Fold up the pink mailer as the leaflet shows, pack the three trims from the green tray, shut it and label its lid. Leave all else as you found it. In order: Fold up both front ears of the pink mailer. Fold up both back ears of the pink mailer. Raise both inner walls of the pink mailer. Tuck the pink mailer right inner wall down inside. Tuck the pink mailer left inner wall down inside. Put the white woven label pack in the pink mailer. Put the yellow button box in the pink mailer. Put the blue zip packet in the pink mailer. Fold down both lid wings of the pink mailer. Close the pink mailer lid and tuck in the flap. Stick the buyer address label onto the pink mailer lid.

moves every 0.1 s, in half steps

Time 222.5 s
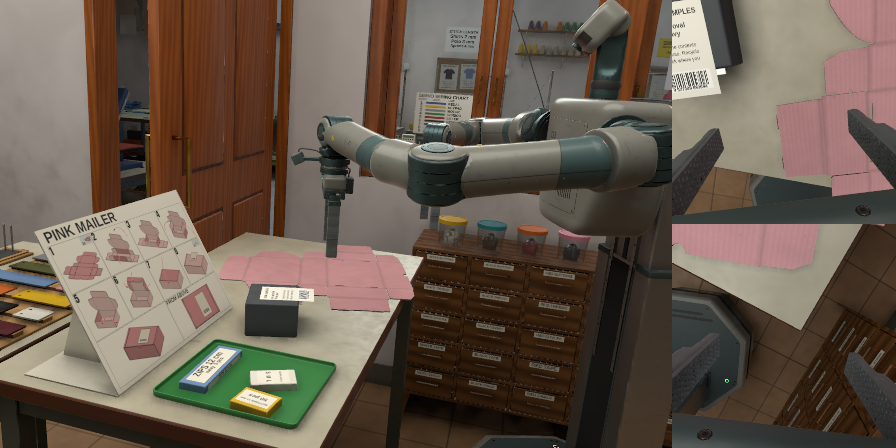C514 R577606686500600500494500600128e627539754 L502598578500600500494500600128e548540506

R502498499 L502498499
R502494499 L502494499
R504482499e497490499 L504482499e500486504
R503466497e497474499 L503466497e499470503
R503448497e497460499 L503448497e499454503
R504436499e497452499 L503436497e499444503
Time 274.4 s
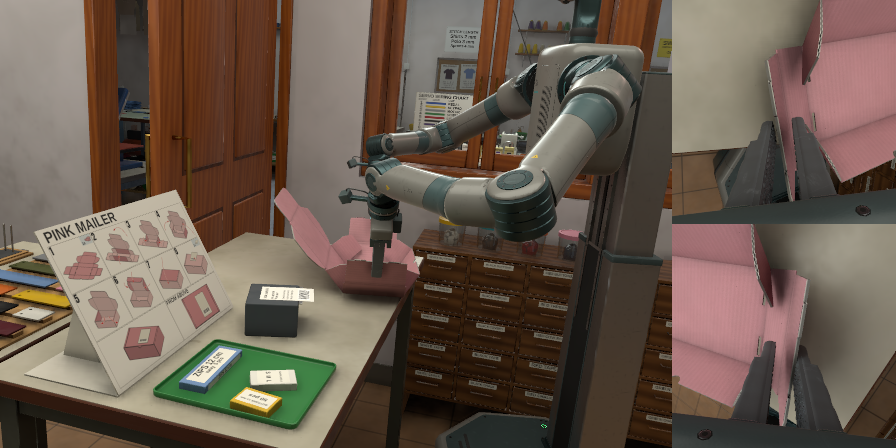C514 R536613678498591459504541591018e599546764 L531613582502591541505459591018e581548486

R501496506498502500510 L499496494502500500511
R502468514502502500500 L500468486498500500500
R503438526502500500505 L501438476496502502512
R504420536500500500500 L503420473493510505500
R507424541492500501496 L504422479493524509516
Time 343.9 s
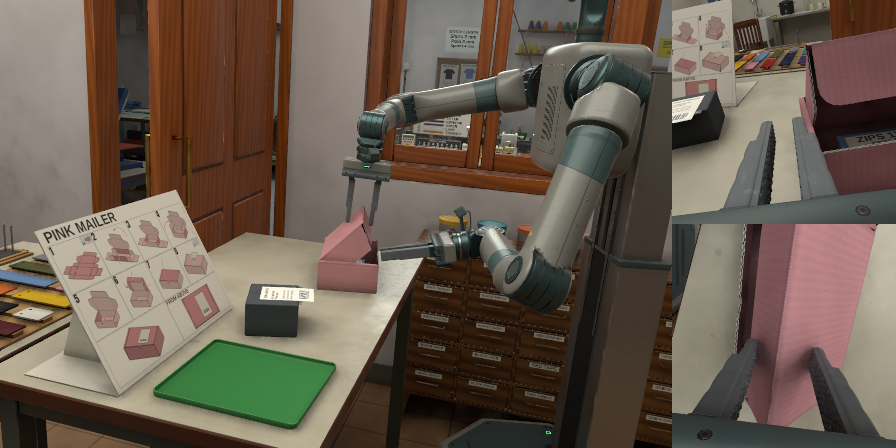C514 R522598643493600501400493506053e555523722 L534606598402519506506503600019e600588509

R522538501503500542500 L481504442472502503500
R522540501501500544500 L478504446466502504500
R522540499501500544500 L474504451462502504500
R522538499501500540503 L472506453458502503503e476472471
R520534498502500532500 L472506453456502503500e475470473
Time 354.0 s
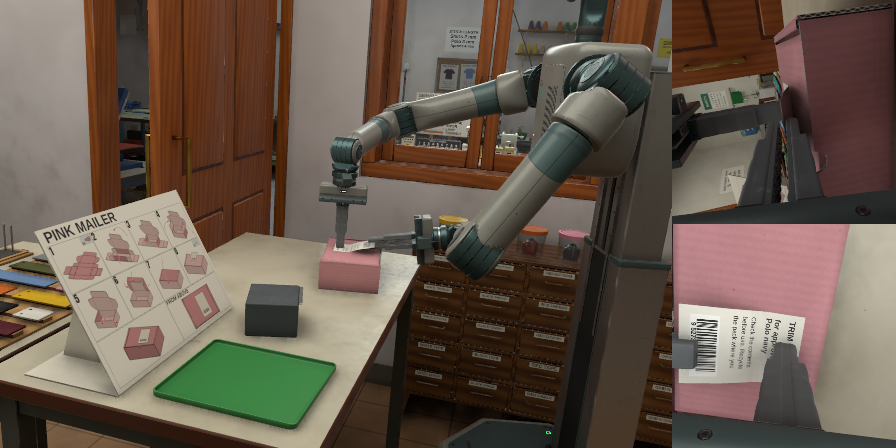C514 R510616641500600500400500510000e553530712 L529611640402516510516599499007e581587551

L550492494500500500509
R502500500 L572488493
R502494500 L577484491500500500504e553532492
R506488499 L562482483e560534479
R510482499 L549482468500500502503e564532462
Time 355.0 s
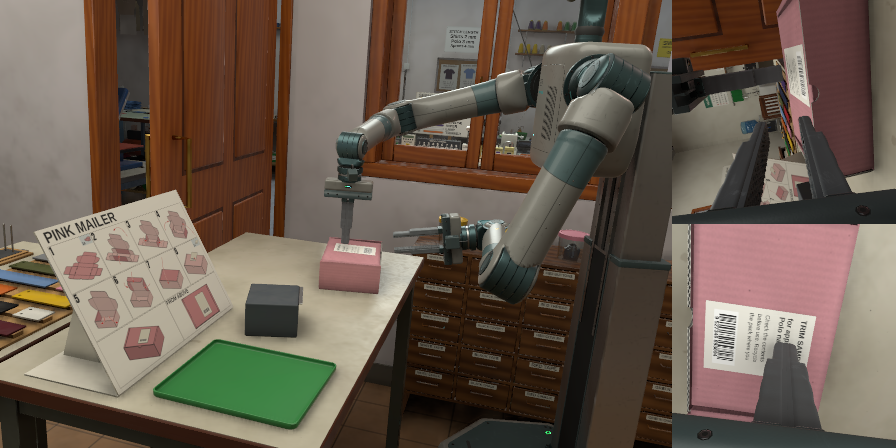C514 R513612641500600500400500510000e553529714 L545606625402516510516599498032e596594535

R538510496 L499476407500498502509e500478411
R534522496 L496476412e498474414
R524528497 L494476416e496472418
R514524498 L497482438
L498488464
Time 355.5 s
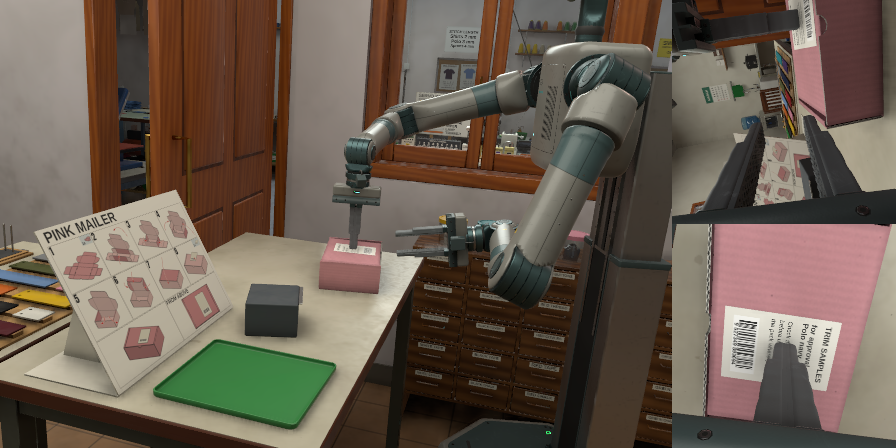C514 R519616640500600500400500510000e555531715 L544602609402516510516599498041e596589518

R508494499 L500494486
R512482499 L500498496500500500500
R524474497
R536472496 L502498500
R546486497
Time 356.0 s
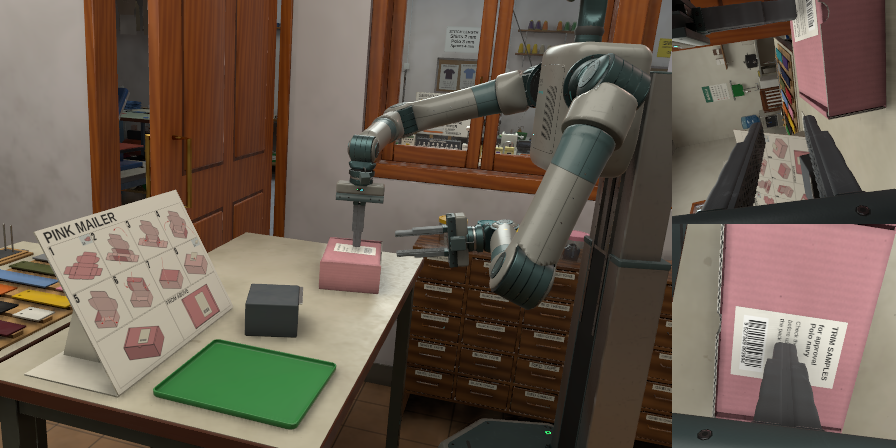C514 R522613640500600500400500510000e555530716 L544601606402516510516599498041e595589516

R548504496
R538520498
R526530497
R514526498
hold
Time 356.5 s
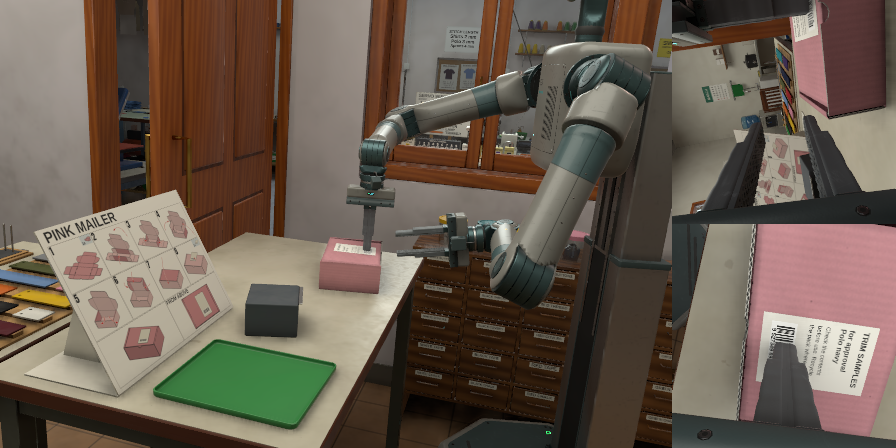C514 R528616639500600500400500510000e557533718 L544601606402516510516599498041e596589516

hold
hold
R504486502 L501496490500500500504
R505464505500500498519 L499492478500500500508
R504436520 L498488462
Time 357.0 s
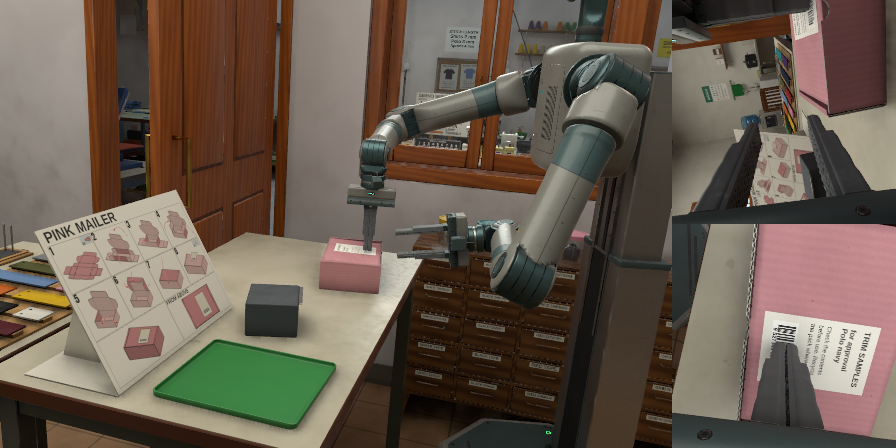C514 R529615640500600500400500510015e557532718 L544601604402516510516599498049e596588514

R506416536500500500521 L498486452500500500503
R511414557 L498484446
R517418575500500500514e527444571 L498484446500500500503e498472446
R523432594e540448586 L496484446e496470446
R527440608500500500515e553452594 L496486446500500502503e498468446
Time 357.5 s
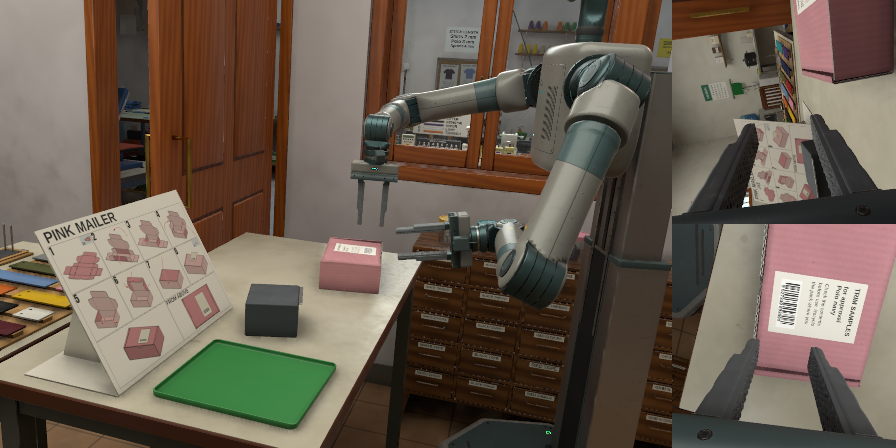C514 R531599651499600500400499510050e560522730 L543598594402516510516599498055e596583504

R530448617e566458599 L496486446e502468447
R531452621500500500515e574460598 L498486446500500502503e504466447
R533452623 L498486446
R530456615 L498486448
R524468584 L498490462
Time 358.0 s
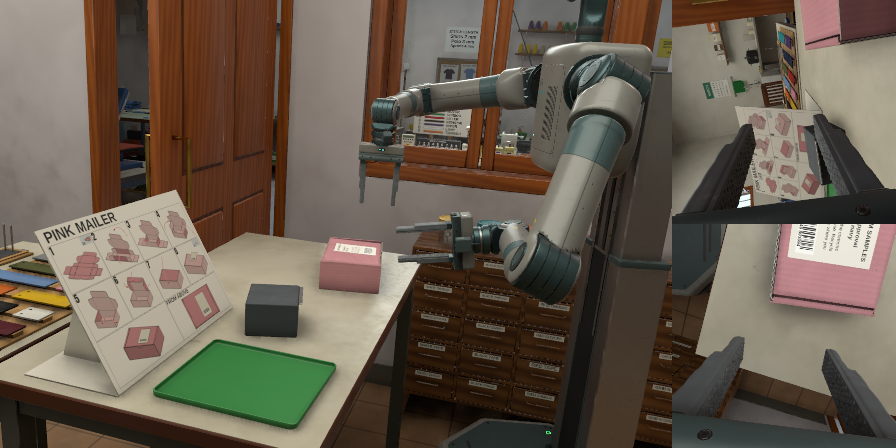C514 R536590673499600500400499510080e576514750 L542596584402515510515599499061e597577493

L499492478
L501496492
hold
hold
hold
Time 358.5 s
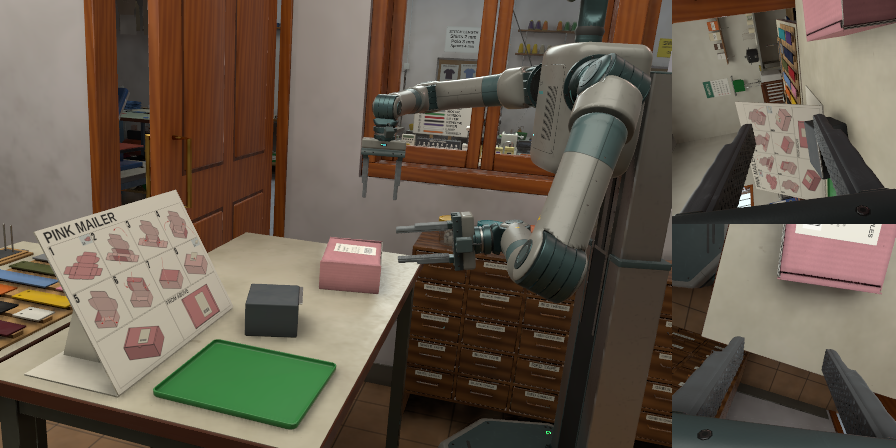C514 R538587681499600500400499510080e580512754 L542595581402515510515599499061e598575490

hold
hold
hold
R502498500
hold
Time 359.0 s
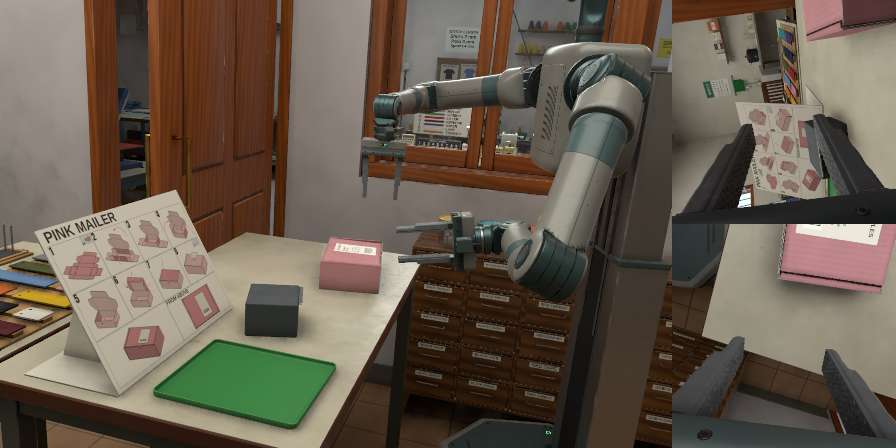C514 R538587681500600500400500510080e580512754 L542595581402515510515599499061e598575490

hold
hold
hold
hold
hold
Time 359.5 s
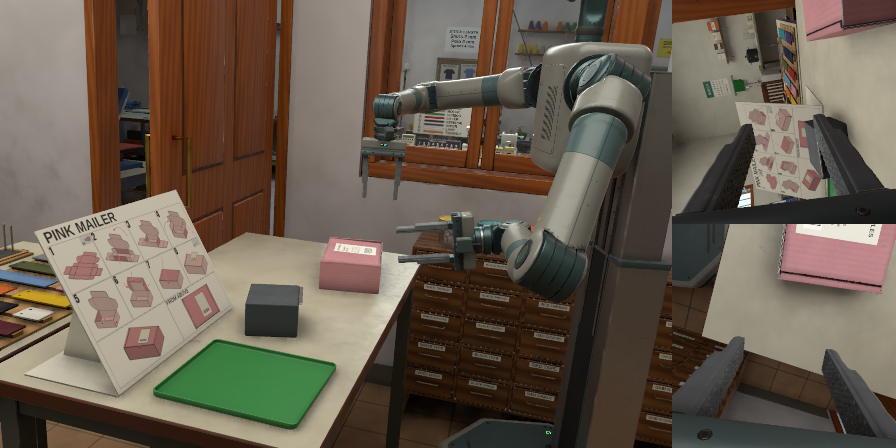C514 R538587681500600500400500510080e580512754 L542595581402515510515599499061e598575490

done
